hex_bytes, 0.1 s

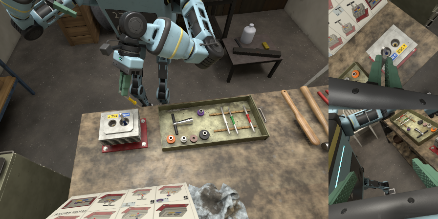R -333 338 702, 83 56 -9, -21 16 -96, 110. L -162 475 384, -26 80 -54, -63 28 72, 8. Base. Camera 720, -4 84 54, 100 5 0

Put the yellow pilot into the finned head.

8008008008008008000008AE84387482984468DFFF800800800
